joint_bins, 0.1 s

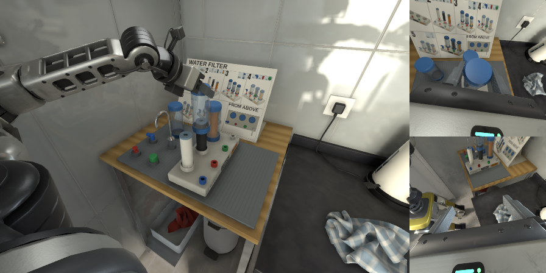R joints 61 60 -25 108 -56 90 -40, 387 -192 1177, 5 80 -59, 100 0 7, 110. L joints 82 92 -66 123 -109 58 35, 472 381 1124, 80 -3 -60, -4 -100 0, 56. Torso joints 418. Base. Head 41 35. Camera 107 57 1308, 62 53 -58, 65 -76 0

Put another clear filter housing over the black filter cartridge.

128 128 128 128 128 128 128 255 120 130 122 130 117 117 135 106 128 128 128 128 128 128
